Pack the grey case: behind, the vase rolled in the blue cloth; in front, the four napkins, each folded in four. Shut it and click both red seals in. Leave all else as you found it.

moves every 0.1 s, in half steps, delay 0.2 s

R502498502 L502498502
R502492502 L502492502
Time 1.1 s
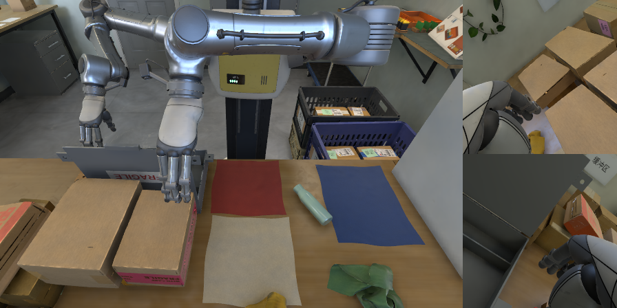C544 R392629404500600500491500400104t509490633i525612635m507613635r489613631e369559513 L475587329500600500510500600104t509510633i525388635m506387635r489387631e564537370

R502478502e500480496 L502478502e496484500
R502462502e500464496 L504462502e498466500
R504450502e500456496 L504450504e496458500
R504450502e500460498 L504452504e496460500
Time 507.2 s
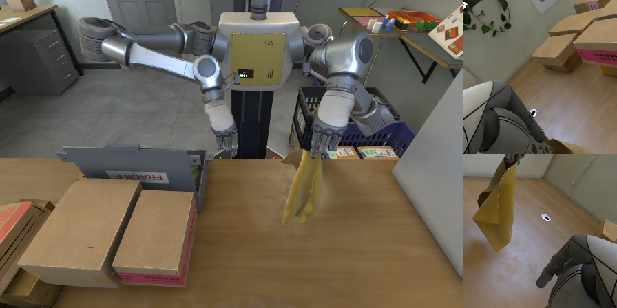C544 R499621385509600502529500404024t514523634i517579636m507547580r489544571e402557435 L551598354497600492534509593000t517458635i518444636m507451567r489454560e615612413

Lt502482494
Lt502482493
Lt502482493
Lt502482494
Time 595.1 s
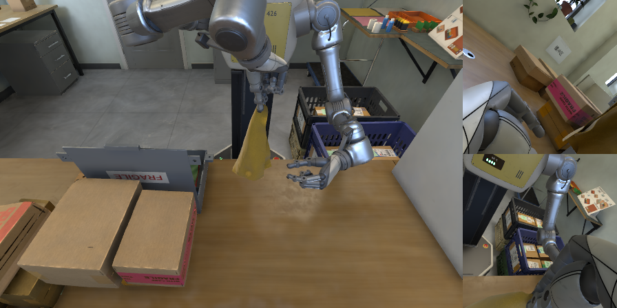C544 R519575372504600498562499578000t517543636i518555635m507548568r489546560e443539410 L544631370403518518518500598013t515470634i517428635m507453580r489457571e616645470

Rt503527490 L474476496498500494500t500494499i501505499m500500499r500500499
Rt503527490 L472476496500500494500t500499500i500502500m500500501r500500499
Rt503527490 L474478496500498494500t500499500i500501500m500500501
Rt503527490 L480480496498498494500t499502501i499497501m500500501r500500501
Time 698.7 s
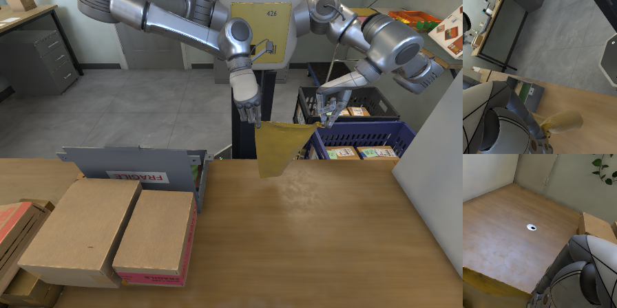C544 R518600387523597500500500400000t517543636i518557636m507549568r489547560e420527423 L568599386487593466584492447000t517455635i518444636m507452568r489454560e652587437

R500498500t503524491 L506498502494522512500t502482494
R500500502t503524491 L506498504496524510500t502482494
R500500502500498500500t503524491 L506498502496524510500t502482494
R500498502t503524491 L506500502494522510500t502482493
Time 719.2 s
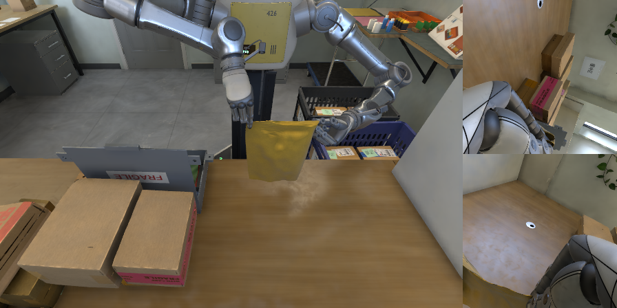C544 R512600387517599501506500400000t517543636i518557636m507549568r489547560e416525426 L559600386413451492530435570000t518454635i518443636m507452568r489454560e663612478

R498498508t503524491 L498494504476508484500t502483494e498496486
R498498508t503524491 L500496504478506482500t502483494
R498500508500502500500t503524491 L500496504480506480500t502483493
Rt503524491 L500494502480508480500t502483493e506482482
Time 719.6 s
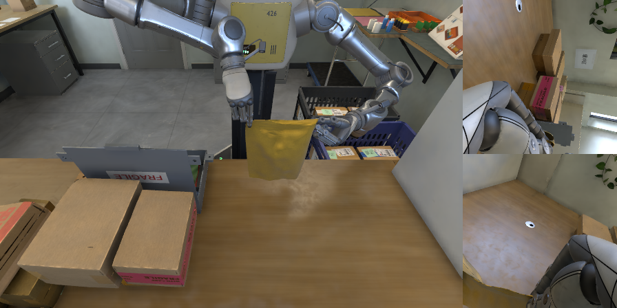C544 R512599389517599501505500400000t517543636i518557636m507549568r489547560e416525426 L559600387408461504527445579000t518454635i518443636m507452568r489454560e664610476

R498498506t503524491 L498494502480508480500t502483494
R498498506t503524491 L498494502480506480500t502482494e502488484
R498498506t503524491 L500494502480506480500t502482494
R498498506t503524491 L500494504480508480500t502483493
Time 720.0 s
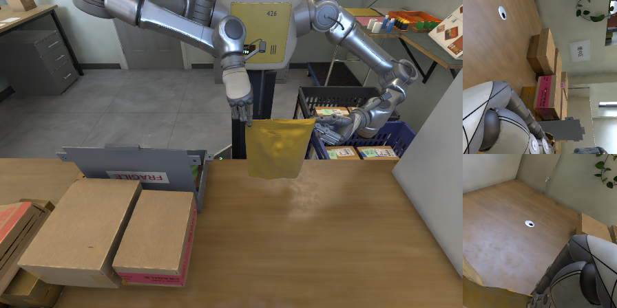C544 R512600389517599501504500400000t517543636i518557636m507549568r489547560e416525426 L559600388404477513523454585000t518454635i518443636m507452568r489454560e665606473

R498498506500502500500t503524491 L498492504482508480500t502483493
R498498506t503524491e502494500 L498494502482508478500t502483493
Rt503524491 L498494502482508478500t502482494
R498500504t503524491 L498494502482506478500t502482494
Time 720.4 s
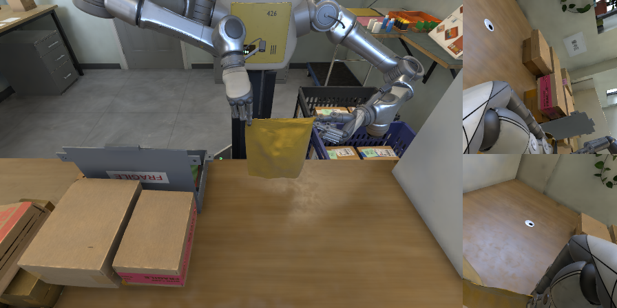C544 R512600390517599501503500400000t517543636i518557636m507549568r489547560e417525426 L559600388402493521522463590000t518455635i518443636m507452568r489454560e667600469

R498500506t503524491 L498494502482506476500t502482494
R498498506500502500500t503524491 L498492502484506476500t502483493
R500498504t503524491 L498492502484506476500t502483493
Rt503524491 L500494502484506476500t502483493e506448476
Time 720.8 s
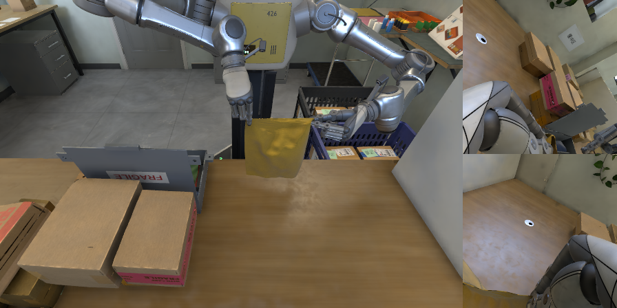C544 R512600391517599501503500400000t517543636i518557636m507549568r489547560e417524426 L559600388404513525521472594000t518454635i518443636m507452568r489454560e669591465

R500498502t503524491 L500494500484506476500t502482494
R500498504500502498500t503524491 L500492502486506476500t502482494
R500498504t503524491 L500492502486506474500t502482494
R500500502t503524491 L500492502486506474500t502483493
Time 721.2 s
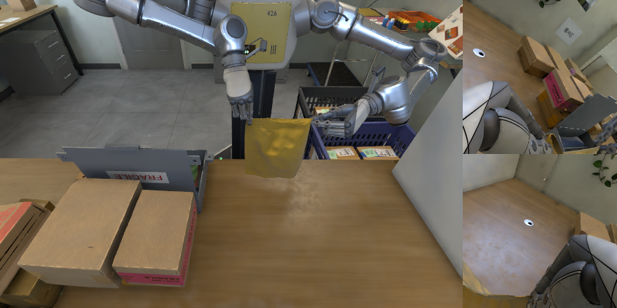C544 R513599391517599501502500400000t517543636i518557636m507549568r489547560e417525425 L560600388409532526520479596000t518454635i518443636m507452568r489454560e671580462

R500498502t503524491 L500494502486504474500t502483493
R500498502500502500500t503524491 L502494500486504474500t502483493
R500498504t503524491 L504492500486504474500t502482494
R502498502t503524491 L502492502488504474500t502482494
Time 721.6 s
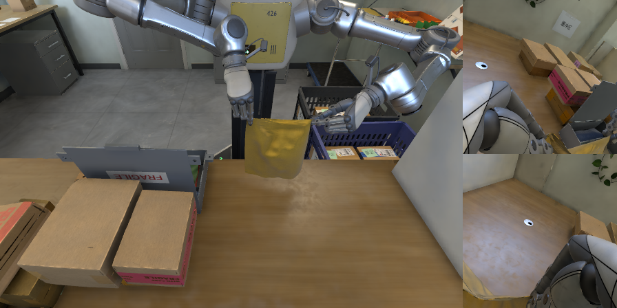C544 R513599391517598501501500400000t517543636i518557636m507549568r489547560e418525425 L560600388418551525521486597000t518455635i518444636m507452568r489454560e671568458

R502498502t503524491 L502494502488502472500t502482494
R502498502t503524491 L504494502488502472500t502482493
R504500502498502500500t503524491 L504494500488502472500t502482493
R504500502t503524491 L504494500488502472500t502482493e488460480
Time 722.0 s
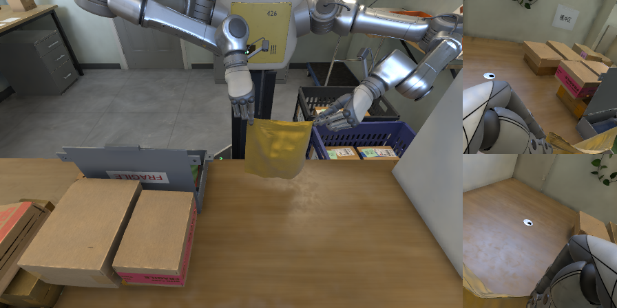C544 R514599391517598501501500400000t517543636i518557636m507549568r489547560e419525424 L562600388430568521520491597000t518454635i518443636m507452568r489454560e671558455

R504498500500502500500t503524491 L506494500490500472500t502482493
R506498500t503524491 L506494500490500472500t502482493
R508498500t503524491 L508494498490500472500t502482493
R508498498t503524491 L508494498490498472500t502482493
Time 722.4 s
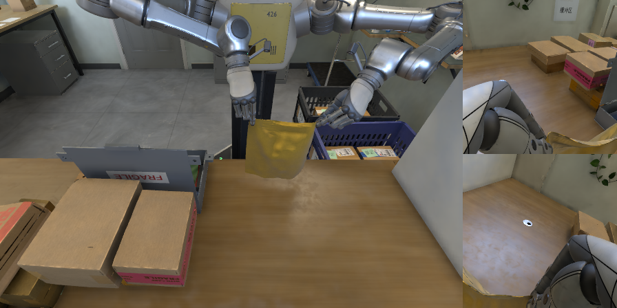C544 R515600391517599500499500400000t517543636i518557636m507549568r489547560e421525423 L564599387448584514520496598000t518455635i518444636m507452568r489454560e669550452

R508498496500502500500t503524491 L508494496490498472500t502482493
R510498496t503524491 L510496496492498472500t502482493
R510498498t503524491 L512496494494496474500t502482494
R510498498500502500500t503524491 L510496494496496478500t502482494
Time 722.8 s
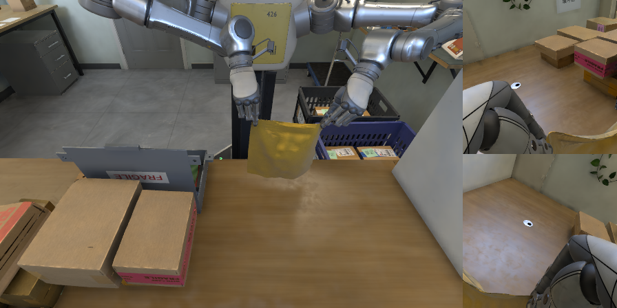C544 R517600390517599500498500400000t517543636i518557636m507549568r489547560e423525422 L567599385463593508518499598000t518455635i518444636m507452568r489454560e666546449

R508498498t503524491 L508496496496496482500t502482493
R506498498t503524491 L506498498498498486500t502482493
Rt503524491 Lt502482493
Rt503524491 Lt502482493
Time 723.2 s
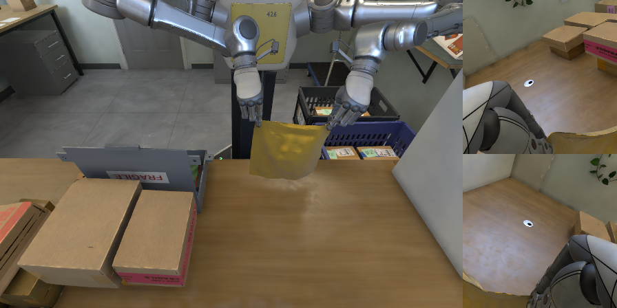C544 R519600389517599500497501400000t517543636i518557636m507549568r489547560e425525421 L570599384477597504515500599000t518454635i518443636m507452568r489454560e664544446

R498498502t503524491 Lt502482493
Rt503524491 Lt502482493
Rt503524491 Lt502482493
Rt503524491 Lt502482493
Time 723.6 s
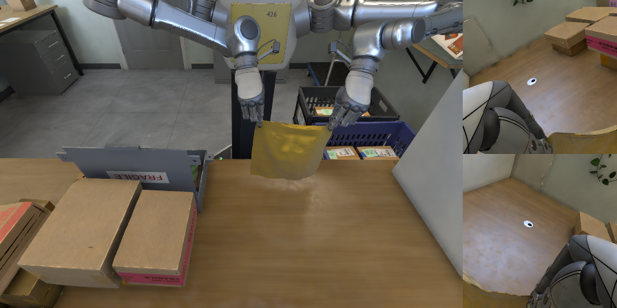C544 R520600388517599500498500400000t517543636i518557636m507549568r489547560e425525421 L571599383479598504515499599000t518455635i518444636m507452568r489454560e664544445

Rt503524491 Lt502482494
Rt503524491 Lt502482494
Rt503524491 Lt502482493
Rt503524491 Lt502482493
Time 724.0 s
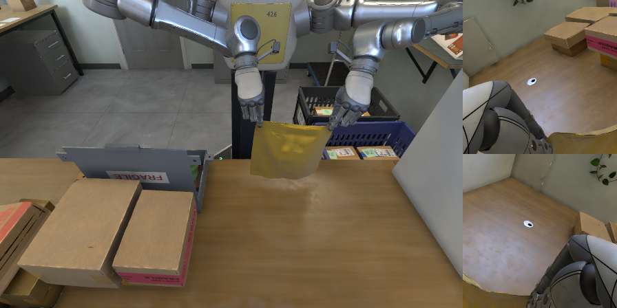C544 R520600388517599500498500400000t517543636i518557636m507549568r489547560e425525421 L571599383479598504515499599000t518454635i518443636m507452568r489454560e664544445

Rt503524491 Lt502483493
Rt503524491 Lt502482493
Rt503524491 Lt502482493
R498498502t503524491 Lt502482494
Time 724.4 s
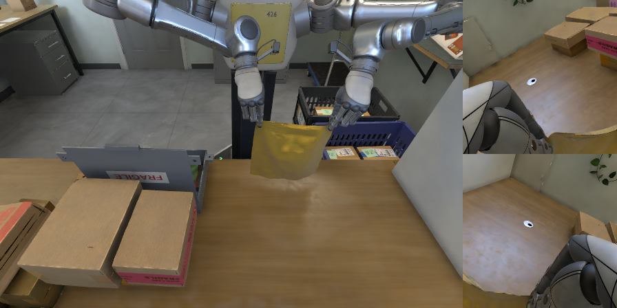C544 R520600388517599500498500400000t517543636i518557636m507549568r489547560e425525421 L571599383479598504515499599000t518454635i518443636m507452568r489454560e664544445

Rt503524491 Lt502482494
R498500504t503524491 L500498504t502482493
R498502504498500498500t503524491 L502500504t502482493
R498502506t503524491 L504502504t502483493
R496502506500500498500t503524491e498500500 L506502506500502500500t502482493
R498504506t503524491 L506502506t502482493
R498504506500498498500t503524491 L506504506498502500500t502482494
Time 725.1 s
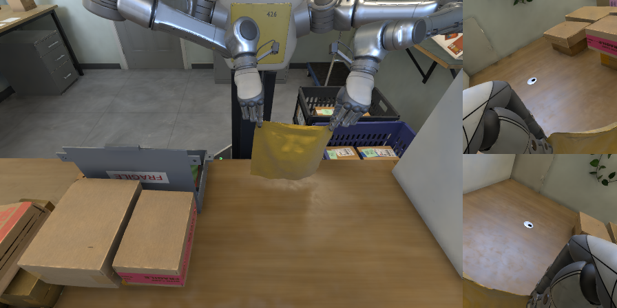C544 R519600389518598499498500400000t517543636i518557636m507549568r489547560e425525421 L572600384479598504515499599000t518455635i518444636m507452568r489454560e664544447

R498506506500498496500t503524491 L508506506t502482494
R498504506t503524491 L506504506500502500500t502482493
R498502506t503524491 L504502504t502482493
R498502506500498498500t503524491 L504500504500502500500t502482493
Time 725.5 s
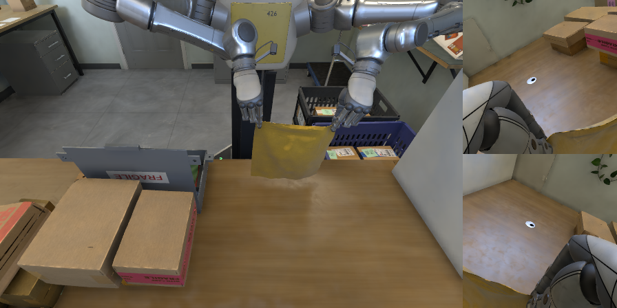C544 R519602390520598500498500400000t517543636i518557636m507549568r489547560e424527421 L574601385479598504517500599000t518454635i518443636m507452568r489454560e666544449

Rt503524491 L502500504t502482493
Rt503524491 Lt502482493
Rt503524491 Lt502482493
Rt503524491 L500498502t502482493
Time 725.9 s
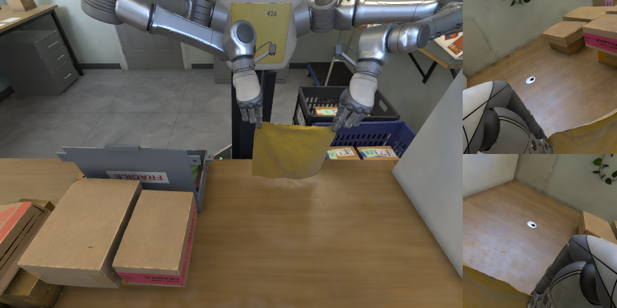C544 R519602390521598500499500400000t517543636i518557636m507549568r489547560e423527421 L574602385479598504518500598000t518455635i518444636m507452568r489454560e666544450

Rt503524491 Lt502482493
Rt503524491 Lt502482494
Rt503524491 Lt502482494
Rt503524491 Lt502482493
Rt503524491 Lt502482493
Rt503524491 Lt502483493e500532494
Rt503524491 Lt502482493e502556494
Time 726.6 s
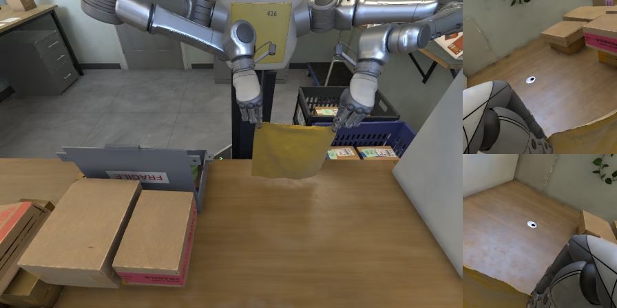C544 R519602390521598500499500400000t517543636i518557636m507549568r489547560e423527421 L575602385479598504518500598000t518454635i518443636m507452568r489454560e666544450

Rt503524491 L498500502t502482493e500570492
Rt503524491e500502498 Lt502482494e498576490
Rt503524491 Lt502482494e492582490
Rt503524491 Lt502482493e488582490
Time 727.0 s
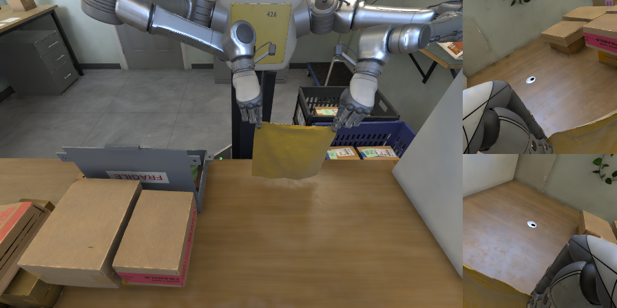C544 R519602390521598500499500400000t517543636i518557636m507549568r489547560e423528421 L575602385479598504518500598000t518455635i518444636m507452568r489454560e667557449

Rt503524491 Lt502482493e484590490
Rt503524491 Lt502482493e476594488
Rt503524491 Lt502482493e466598486
Rt503524491 Lt502482493e462594486
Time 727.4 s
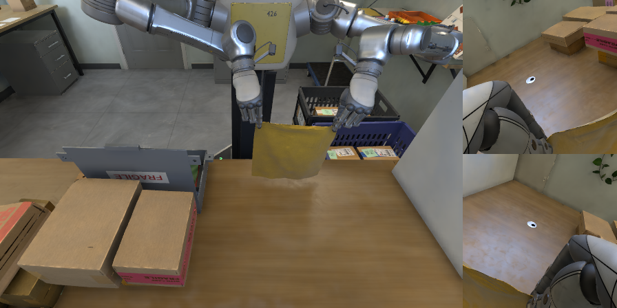C544 R519602390521598500499500400000t517543636i518557636m507549568r489547560e423528421 L575602385479598504518500598000t518455635i518443636m507452568r489454560e664576448

Rt503524491 Lt502482493e468564488
Rt503524491 Lt502482493
Rt503524491 Lt502482493
Rt503524491 Lt502482494
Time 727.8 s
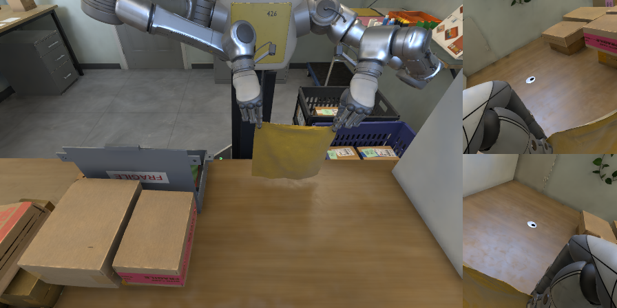C544 R519602390521598500499500400000t517543636i518557636m507549568r489547560e423528421 L575602385479598504518499598000t518455635i518444636m507452568r489454560e659589446

Rt503524491 Lt502482494
Rt503524491 Lt502482493
R498500502t503524491 Lt502482493
R496504504t503524491 L500498502t502483493
R496508504t503524491 L500500502t502482493
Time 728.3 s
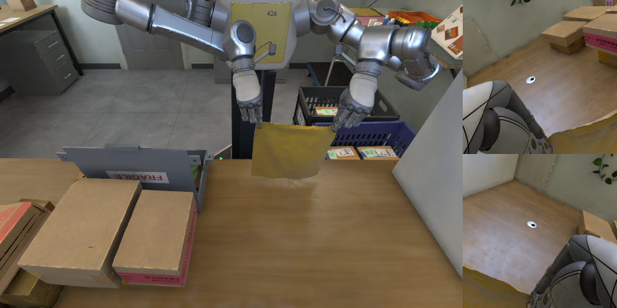C544 R519602390521598500499500400000t517543636i518557636m507549568r489547560e423528421 L575602385479598504518500598000t518454635i518443636m507452568r489454560e659589446

R496512502t503524491 L500504502t502482493
R496518498t503524491 L500508500t502482494
R496520492t503524491 L500514492t502482494
R498522486t503524491 L498518486t502482493
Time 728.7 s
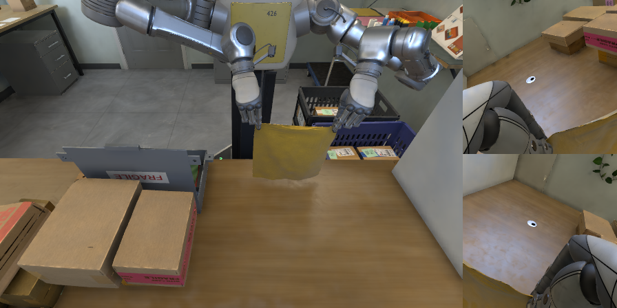C544 R519604390521598500499500400000t517543636i518557636m507549568r489547560e423530420 L575603385479598504518500598000t518455635i518444636m507452568r489454560e659589447

R498520482t503524491 L496522482t502482493
R496518478t503524491 L496522478t502482493
R496516478t503524491e504512496 L496518478t502482493
R496516480t503524491e504510496 L498516480t502482493
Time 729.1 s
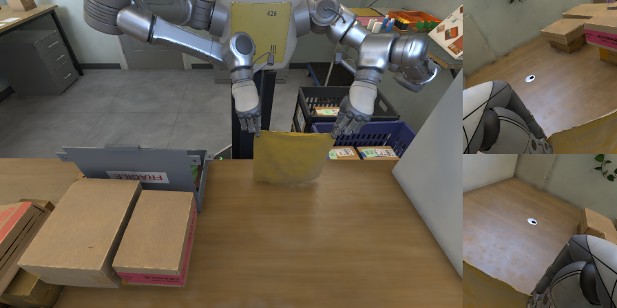C544 R519609387520598500499500400000t517543636i518557636m507549568r489547560e423534419 L575607381479598504518499598000t518455635i518443636m507452568r489454560e658592446

R496514478t503524491 L498514480t502482493
R496514478t503524491 L496514478t502482493
R496514478t503524491 L496514476t502482493e484514488
R496516478t503524491 L496514478t502482494e482516488
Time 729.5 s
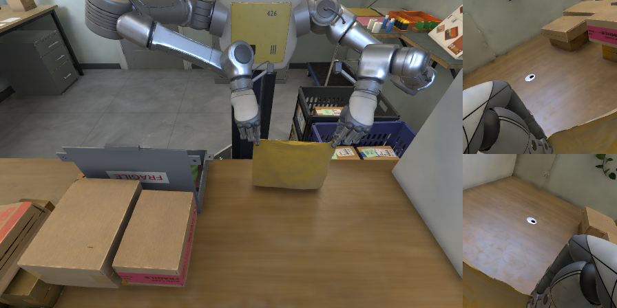C544 R518613381520598500499500400000t517543636i518557636m507549568r489547560e423536418 L574611376479598504518499598000t518455635i518444636m507452568r489454560e656594445

R496516478t503524491 L496514480t502482494
R496516480t503524491 L498514480t502482493
R498516482t503524491 L496516480t502482493
R498518482t503524491 L496518480t502483493
